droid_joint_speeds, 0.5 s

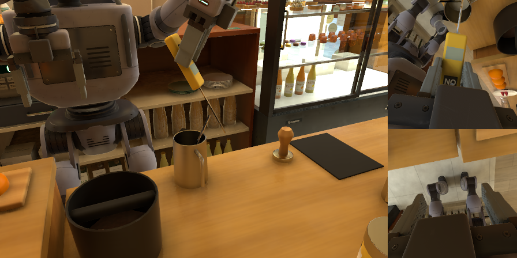R joints 113 16 -92 86 -68 96 -110, 432 -53 1026, 0 0 -100, 0 -100 0, 94. L joints 118 16 -118 31 145 -114 71, 527 200 1099, -29 -33 -90, 77 -64 -1, 35. Torso joints 303. Camera 1041 24 1221, -84 30 -46, 35 94 -3

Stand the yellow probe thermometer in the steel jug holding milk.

[0.00, 0.00, 0.00, 0.00, 0.00, 0.00, 0.00, 0.00, -0.02, 0.35, 0.42, 0.74, 0.03, 0.44, 0.81, 0.73, 0.001]
